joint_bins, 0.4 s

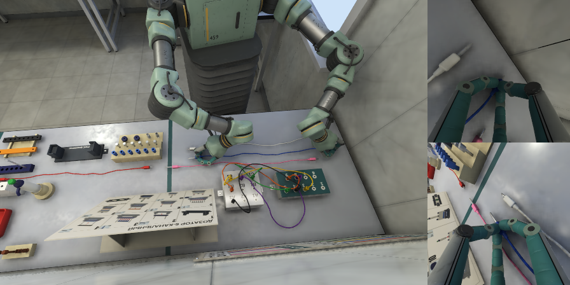R joints 85 14 -117 86 130 -135 42, 480 -220 23, -8 -70 -71, 8 70 -71, 3, tips 0 -6 140, 11 3 143, -11 3 143. L joints 78 30 -104 79 85 -117 -13, 607 349 22, 24 66 -71, 24 67 71, 3, tips 0 6 141, 11 -2 143, -11 -2 143. Torso joints 349. Base. Camera 802 -242 777, -44 12 -89, 28 96 0

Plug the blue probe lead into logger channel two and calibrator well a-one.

154 135 145 134 144 135 119 7 128 127 129 127 128 128 128 128 128 154 124 137 133 168 105 140 4 128 129 129 127 128 127 129 128 127 128 128 128 128
